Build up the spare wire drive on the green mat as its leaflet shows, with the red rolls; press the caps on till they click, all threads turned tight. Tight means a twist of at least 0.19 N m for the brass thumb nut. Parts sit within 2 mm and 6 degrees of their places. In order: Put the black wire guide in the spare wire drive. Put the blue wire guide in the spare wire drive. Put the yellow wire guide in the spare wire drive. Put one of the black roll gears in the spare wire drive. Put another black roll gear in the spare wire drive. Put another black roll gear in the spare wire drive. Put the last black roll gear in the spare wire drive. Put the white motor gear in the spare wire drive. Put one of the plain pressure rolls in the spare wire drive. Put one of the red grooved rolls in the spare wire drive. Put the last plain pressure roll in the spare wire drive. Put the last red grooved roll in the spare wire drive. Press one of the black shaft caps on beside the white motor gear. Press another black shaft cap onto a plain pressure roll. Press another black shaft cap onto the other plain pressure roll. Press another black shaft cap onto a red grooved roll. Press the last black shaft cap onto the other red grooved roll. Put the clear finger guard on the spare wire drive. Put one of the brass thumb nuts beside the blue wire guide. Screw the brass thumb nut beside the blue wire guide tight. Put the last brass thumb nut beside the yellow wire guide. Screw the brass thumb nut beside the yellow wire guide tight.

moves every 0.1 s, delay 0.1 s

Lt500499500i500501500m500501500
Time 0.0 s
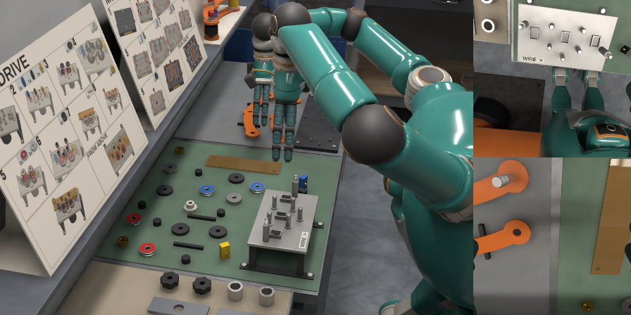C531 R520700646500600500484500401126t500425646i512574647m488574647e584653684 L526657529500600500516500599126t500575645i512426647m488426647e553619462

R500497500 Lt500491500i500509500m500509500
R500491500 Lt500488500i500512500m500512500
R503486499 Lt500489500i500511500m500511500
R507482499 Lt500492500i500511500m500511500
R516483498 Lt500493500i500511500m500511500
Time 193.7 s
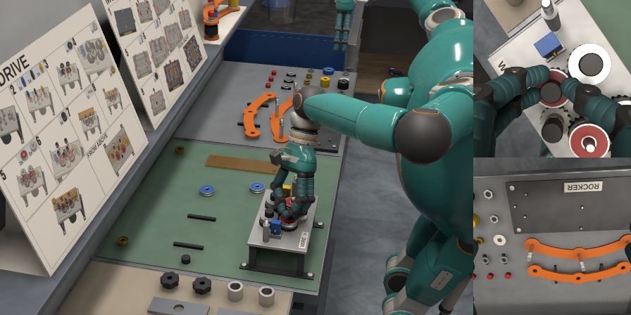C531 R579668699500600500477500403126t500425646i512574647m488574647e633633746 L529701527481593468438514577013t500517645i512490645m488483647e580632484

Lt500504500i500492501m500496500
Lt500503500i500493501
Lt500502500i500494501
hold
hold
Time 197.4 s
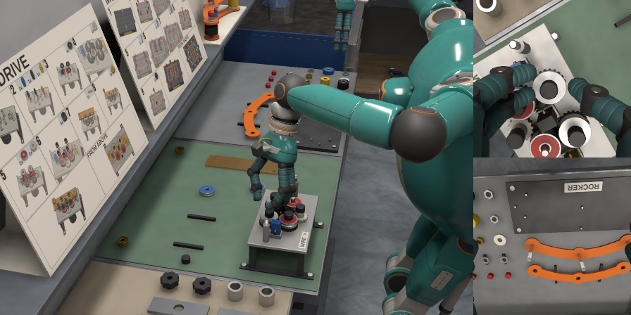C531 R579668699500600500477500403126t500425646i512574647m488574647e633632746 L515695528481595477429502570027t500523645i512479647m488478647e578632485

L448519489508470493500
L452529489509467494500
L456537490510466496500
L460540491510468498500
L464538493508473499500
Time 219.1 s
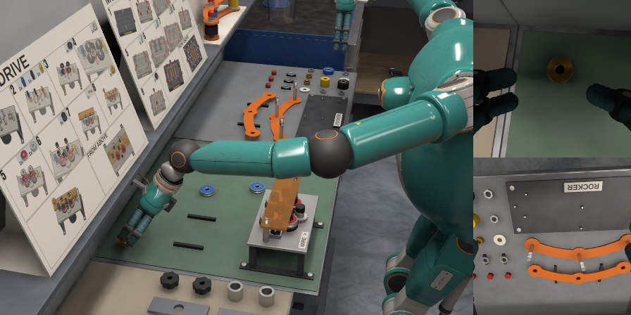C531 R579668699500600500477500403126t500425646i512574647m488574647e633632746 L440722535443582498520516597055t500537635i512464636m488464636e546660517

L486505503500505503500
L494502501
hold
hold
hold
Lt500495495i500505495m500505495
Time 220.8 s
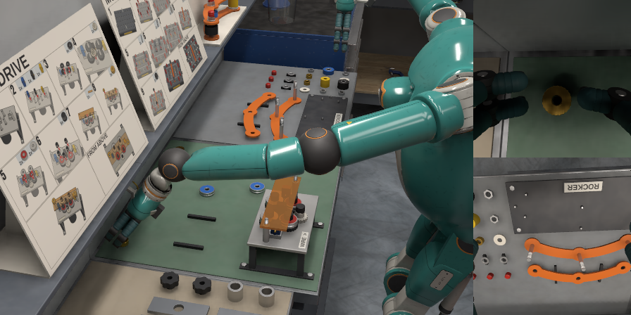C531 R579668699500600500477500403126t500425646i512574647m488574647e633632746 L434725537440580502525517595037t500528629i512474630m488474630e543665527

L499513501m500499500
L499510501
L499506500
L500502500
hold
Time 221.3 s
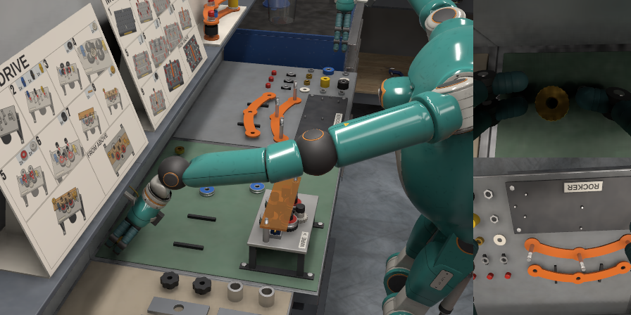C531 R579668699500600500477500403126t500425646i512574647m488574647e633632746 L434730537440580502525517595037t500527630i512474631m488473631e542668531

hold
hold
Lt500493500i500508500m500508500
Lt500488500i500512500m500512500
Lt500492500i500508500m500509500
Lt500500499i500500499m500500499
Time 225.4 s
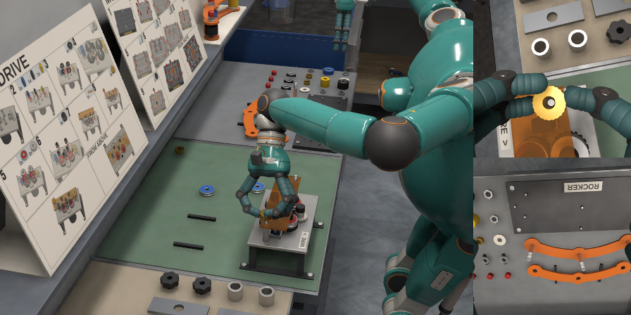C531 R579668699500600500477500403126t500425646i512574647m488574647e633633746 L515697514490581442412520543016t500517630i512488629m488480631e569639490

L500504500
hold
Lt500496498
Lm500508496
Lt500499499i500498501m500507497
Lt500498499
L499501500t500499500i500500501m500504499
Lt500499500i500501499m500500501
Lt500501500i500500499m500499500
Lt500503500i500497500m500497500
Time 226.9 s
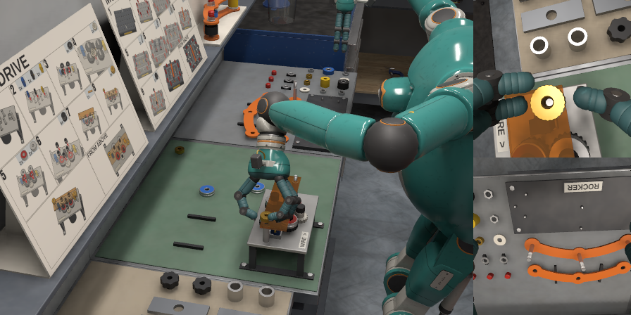C531 R579668699500600500477500403126t500425646i512574647m488574647e633633746 L515699514490581442412520543034t500526630i512478630m488472631e569640490

Lm500502500
L500499500505500499500
L501498501513500498500
L502500501525499496500
L503502502539497493500
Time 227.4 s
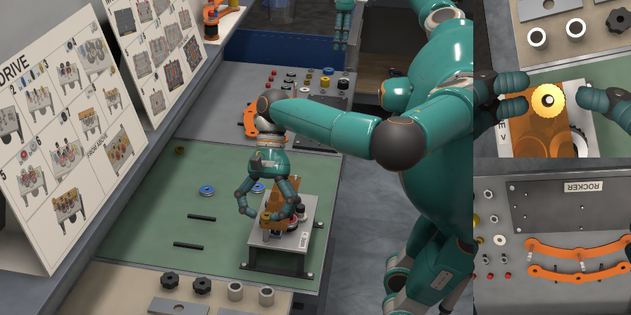C531 R579668699500600500477500403126t500425646i512574647m488574647e633633746 L516698514492588453412516545036t500527630i512475630m488474631e571638488

L502501502539484497500
L500500501526466502500
L500501501514454502500
L500501500506448501500
L500500500501447500500
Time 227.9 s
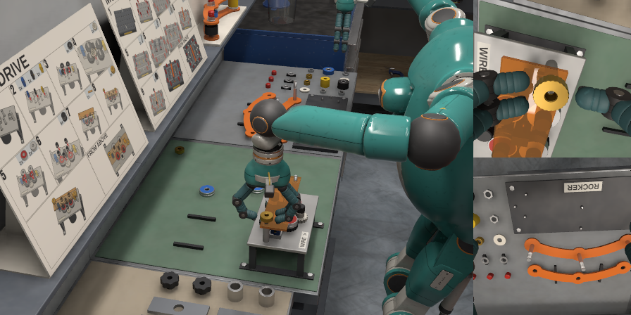C531 R579668699500600500477500403126t500425646i512574647m488574647e633633746 L517699516500600500400500495036t500527630i512475630m488474631e583633482

L500500500500447500500
L500500500500446500500
L500500499500446500500e501496501
L500500499500446500500
L500500500500447500500
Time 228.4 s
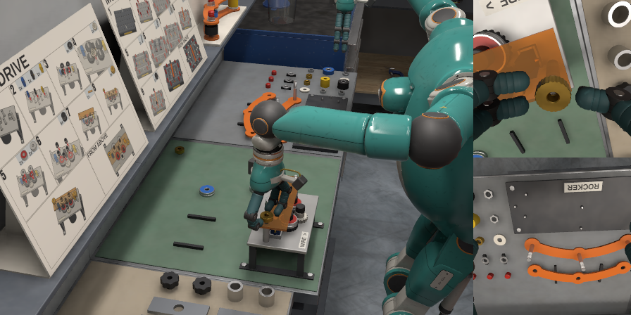C531 R579668699500600500477500403126t500425646i512574647m488574647e633632746 L517699516500600500452500413036t500527630i512475630m488474631e584633482

L501502500500447499500
L500500500500449500500
L500499500500458500500
L500500500500471500500
L500500500500484500500
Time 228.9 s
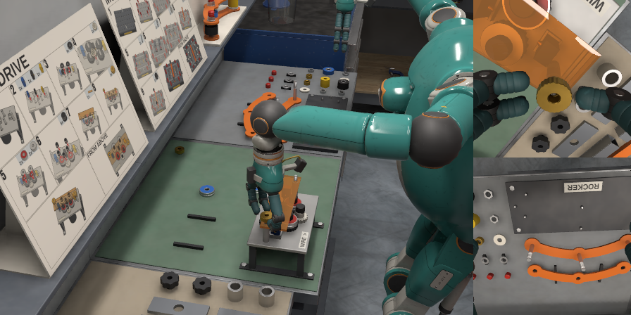C531 R579668699500600500477500403126t500425646i512574647m488574647e633632746 L517699516500600500537500407036t500527630i512475630m488474631e584632482

L500500500500494500500
hold
hold
L501499499t500494500i500505500m500505500
Li500504500
L501499499500501500500t500498499i500502500m500502499
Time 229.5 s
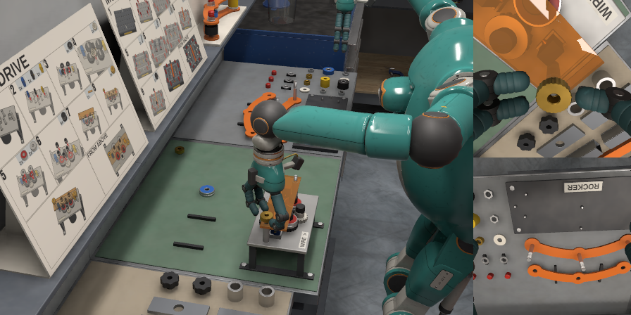C531 R579668699500600500477500403126t500425646i512574647m488574647e633632746 L517699516500600500546500411034t500526630i512476630m488475631e584632482

Lt500499500i500503500m500503500
L500500500500502500500t500498500i500505500m500505500
L500500500500504500500t500497500
L500500500500507500500t500496500i500505500m500505500
L500500500500511500500t500496500m500504500
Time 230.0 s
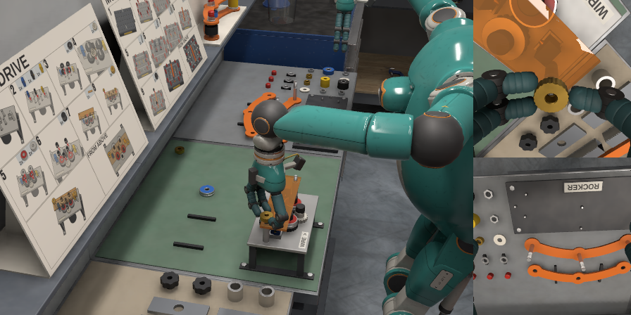C531 R579668699500600500477500403126t500425646i512574647m488574647e633632746 L517699516500600500543500410022t500521630i512482630m488481631e584632482

L500500500500520500500t500499499i500501499m500502499
L500500500500530500500t500497497i500502498m500503498
L500500500500542500500t500495496i500504497m500505497
L499500500500551500500i500504498
L499500500500556500500t500494497i500505498m500506497
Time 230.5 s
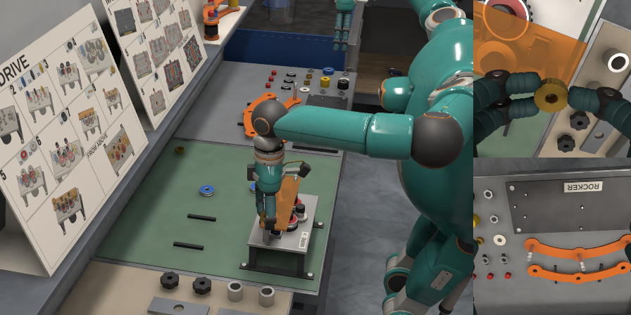C531 R579668699500600500477500403126t500425646i512574647m488574647e633632746 L517699516500600500496500400019t500520629i512484630m488483630e584632482

L499500500500558500500m500505498
L500500501500557500500
L500500501500557501500m500505498e501497501
L500500501500557501500
L500499501500557500500
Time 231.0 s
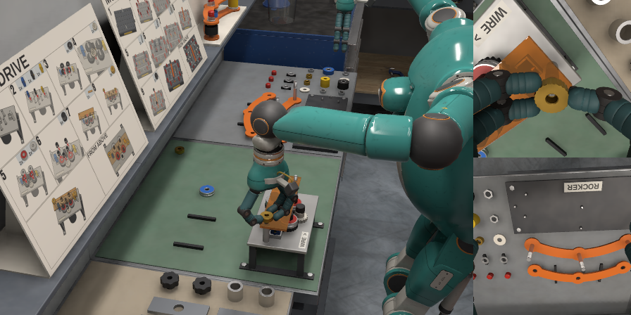C531 R579668699500600500477500403126t500425646i512574647m488574647e633633746 L517699515500600500411500455018t500520629i512484630m488484630e584632482

L500499501500557500500
L501500501500558500500
L501499502500558500500
L501499502500557500500
L501500501500557500500
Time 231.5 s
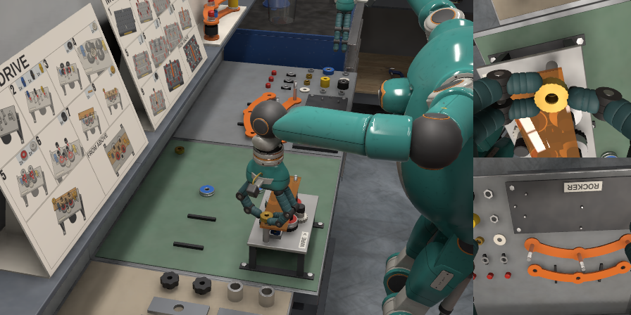C531 R579668699500600500477500403126t500425646i512574647m488574647e632633746 L517699516500600500419500558018t500519629i512485630m488484630e584633482

L501500501500557500500
L502500501500557500500
L502500501500557500500
L502499501500557500500
L502500500500557500500e502496500
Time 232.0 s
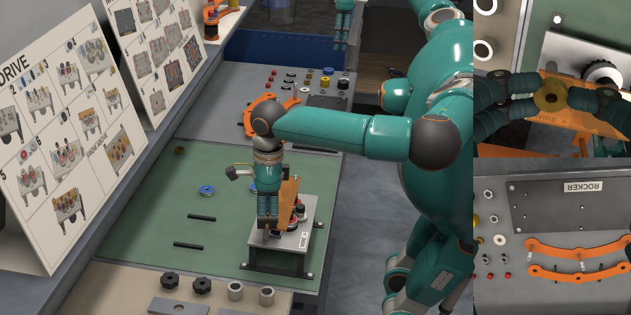C531 R579668699500600500477500403126t500425646i512574647m488574647e632633746 L517699516500600500513500599018t500519629i512485630m488484630e584634482

L502500500500557500500
L501499500500557500500
L501500500500557500500
L501500499500557500500
L501500499500557500500
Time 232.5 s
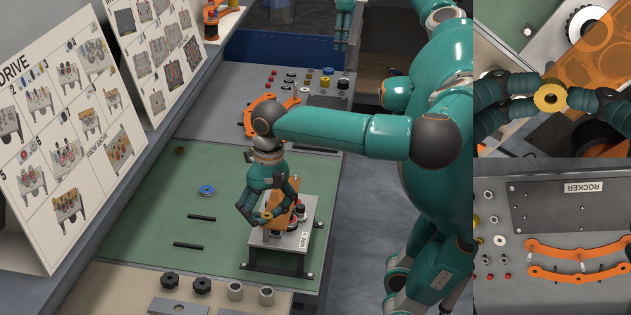C531 R579669699500600500477500403126t500425646i512574647m488574647e633632746 L517699516500600500594500535018t500519629i512484630m488483631e584633482

L501500499500553500500
L501500499500533500500
L500500500500512500500
hold
hold
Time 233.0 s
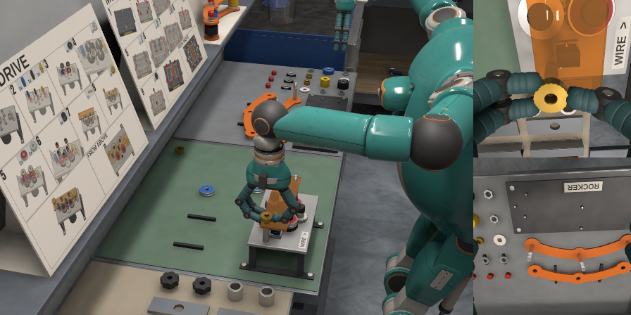C531 R579668699500600500477500403126t500425646i512574647m488574647e633632746 L517700516500600500593500463018t500519629i512484630m488483631e584633482

L500499499500496500500t500496499i500504499m500505498
L500499499500490500500t500499500i500501500m500502500
L500499499500481500500t500501500i500499500m500499500
L501499500500471500500t500502500i500498500m500498500
L501500500500458500500t500503499i500496499m500497499
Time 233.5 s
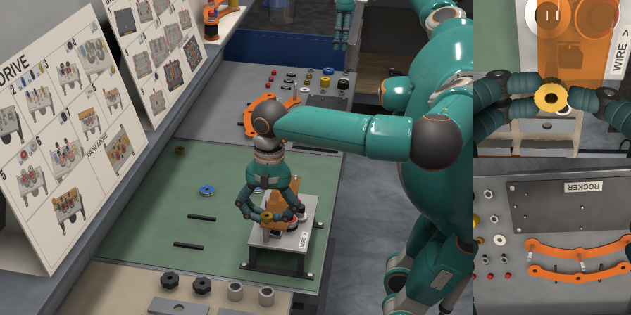C531 R579668699500600500477500403126t500425646i512574647m488574647e633632746 L517699516500600500598500478020t500520630i512484631m488483631e584633482

L500500499500448500500t500504499i500496499m500496499
L500500500500444500500t500503500i500494500m500495500
L500500501500444500500m500496500
L500500501500444500500m500498500e499497502
L500500500500444500500i500499500
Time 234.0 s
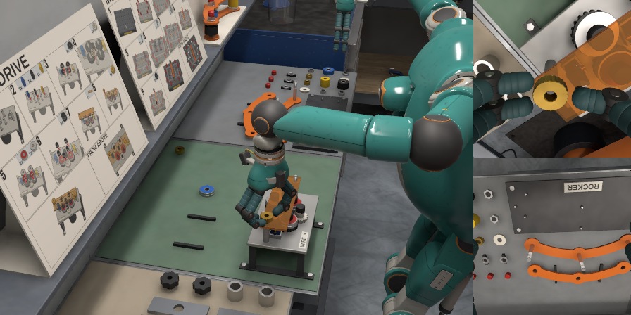C531 R579668699500600500477500403126t500425646i512574647m488574647e633632746 L517699516500600500575500566030t500524629i512478630m488477631e584634482

L499499500500444500500
L499499499500444501500
L500501500500444500500
L500500500500444500500
L499500500500444500500
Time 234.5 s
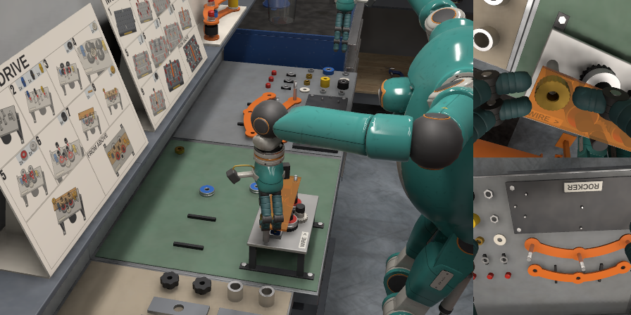C531 R579668699500600500477500403126t500425646i512574647m488574647e633632746 L517699516500600500478500598031t500525629i512477630m488476631e584633482

L500500500500444500500
L500500500500444500500
L500500500500444500500
L500500500500444500500
L500500500500444500500e500497501
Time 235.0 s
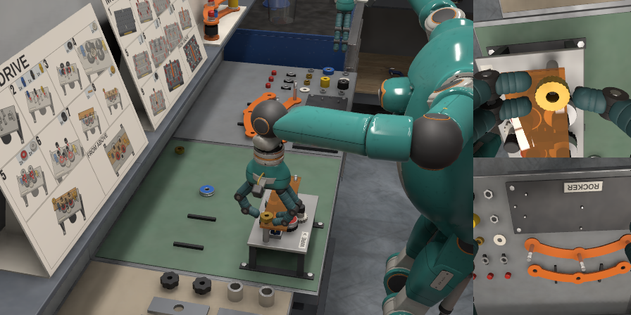C531 R579668699500600500477500403126t500425646i512574647m488574647e633633746 L517699516500600500404500528031t500525629i512477630m488476631e584633482

L500500499500443500500
L500500500500443499500
L501500500500444499500
L500500500500444500500
L500500499500443500500
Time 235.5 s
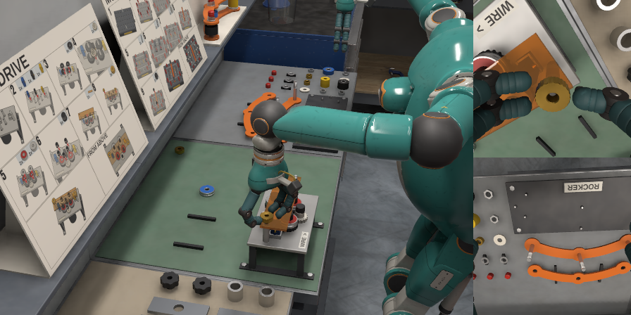C531 R579668699500600500477500403126t500425646i512574647m488574647e633633746 L517699516500600500429500429031t500525629i512477630m488476631e584633482

L500500500500443500500
L500500500500444500500
L500500500500444500500
L501500500500443499500
L501500500500447499500
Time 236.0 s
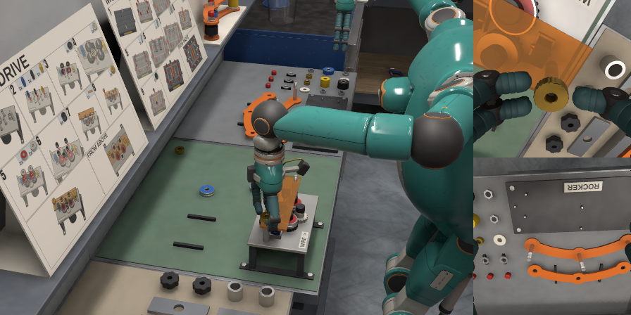C531 R579668699500600500477500403126t500425646i512574647m488574647e633632746 L517699515500600500528500404031t500525629i512477630m488476631e584633482

L500500500500468500500
L499500500500489500500
L500500500500498500500
hold
hold
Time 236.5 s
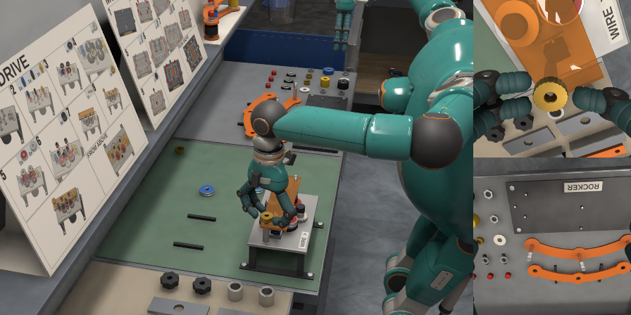C531 R579668699500600500477500403126t500425646i512574647m488574647e633632746 L517699515500600500572500430031t500525629i512477630m488476631e584633482

L499500500t500496500i500504500m500504500
L499501501499501501500t500495500i500505500m500505500
Lm500505500
L500500500500501500500t500497500i500505500m500505500
L500500500500502500500t500502500i500500501m500501500e500497501
L500500500500504500500t500500499i500501499m500501499e501495501
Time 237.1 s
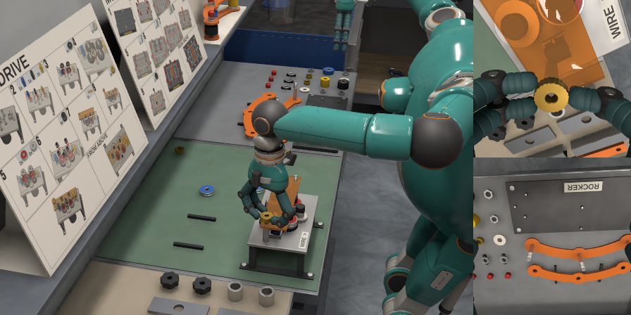C531 R579668699500600500477500403126t500425646i512574647m488574647e633632746 L517699516500600500571500429022t500520629i512482630m488482631e584633482

L500500500500507500500t500498498i500502498m500502498e499498501
L500501500500511499500t500495497i500504498m500504498
L500500500500520500500
L500499500500530500500t500494498i500504499m500505499
L500499500500541500500t500496500i500503500m500503500
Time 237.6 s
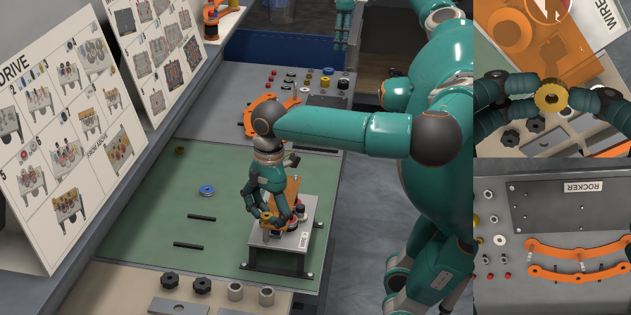C531 R579668699500600500477500403126t500425646i512574647m488574647e633632746 L517700516500600500555500417020t500520628i512483629m488483629e584632482

L499500500500551500500
L499500500500555500500t500496499i500504499m500503499
L500500500500555500500t500495498i500504498m500504498
L500500501500556500500t500495497i500504498m500505498
L499500501499556500500t500494497
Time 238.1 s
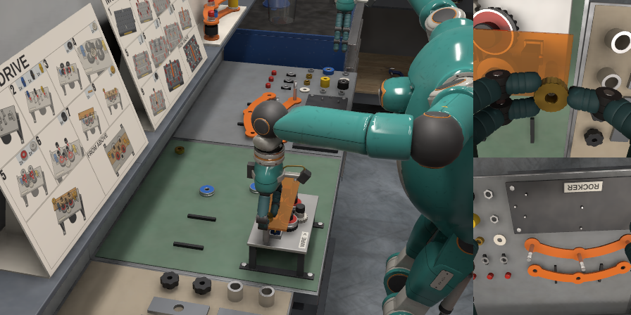C531 R579668699500600500477500403126t500425646i512574647m488574647e633632746 L517699515499600500466500406019t500520629i512484630m488483630e584632482

L500500501499556500500t500493497i500506498m500506498
L500500501500556500500
L500500501500556499500
L500500501500556499500
L500500501500556500500
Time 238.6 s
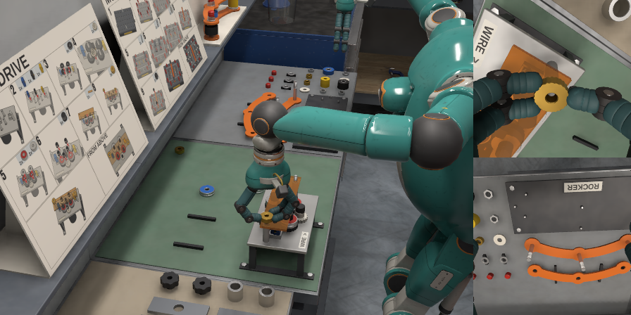C531 R579668699500600500477500403126t500425646i512574647m488574647e633632746 L517700516500600500401500484018t500519629i512485630m488484630e584633482

L500500501500556500500e501497501
L500500501500556500500
L501500501500556500500
L501500501500555500500
L501500501500555500500
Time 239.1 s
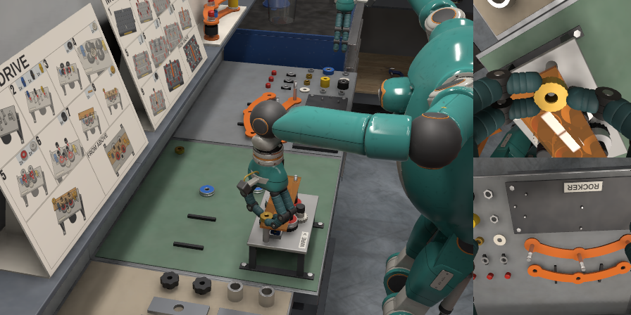C531 R579668699500600500477500403126t500425646i512574647m488574647e633633746 L517700516500600500438500578018t500519629i512484631m488484631e584633482

L501500501500556500500
L501500500500556500500
L501500500500556500500
L501501500500556500500
L501500500500556500500t500495498i500505497
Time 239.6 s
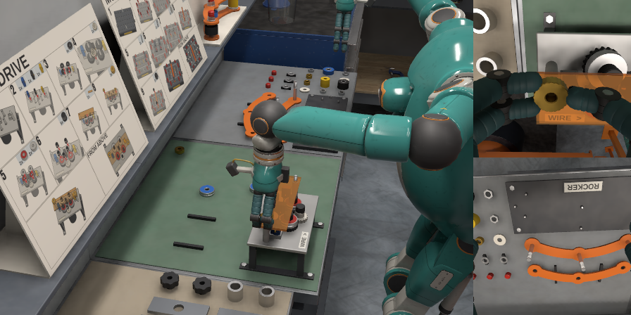C531 R579668699500600500477500403126t500425646i512574647m488574647e633632746 L517700516500600500537500593018t500519629i512484631m488484631e584633482

L501500500500556500500
L500501500500556500500
L500500500500556500500e500497501
L500500500500556500500
L500500500500552500500
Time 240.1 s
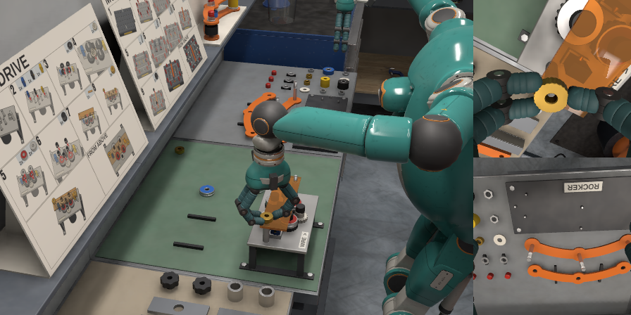C531 R579668699500600500477500403126t500425646i512574647m488574647e633632746 L517700516500600500599500513018t500519629i512484630m488484631e584633482

L500500500500532500500
L500500500
hold
L500500500500500500500m500505498
Lt500496498i500504498m500504498
Lt500497499i500503499m500503499
L500500500500496500500t500499500i500501500m500501500
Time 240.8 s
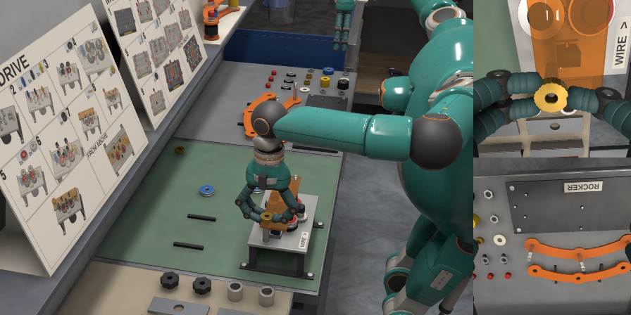C531 R579668699500600500477500403126t500425646i512574647m488574647e633632746 L517700516500600500593500464018t500519629i512484630m488484631e584633482

L500500500500491500500t500501500i500499500m500499500
L500500500500481500500t500502500i500498500m500498500
L500501500500471500500t500503500i500496500m500497500
L500501500500458500500t500504500i500495500m500496500
L500500500500449500500t500504500i500494500m500495500
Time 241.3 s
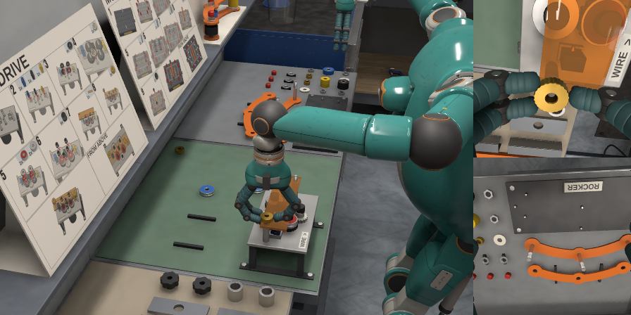C531 R579668699500600500477500403126t500425646i512574647m488574647e633632746 L517700516500600500600500491023t500522630i512482631m488481631e584633482

L500499500500445500500t500502500
L500500500500444500500
L500500500500444500500i500499500
L500500500500443500500
L500500500500444500500
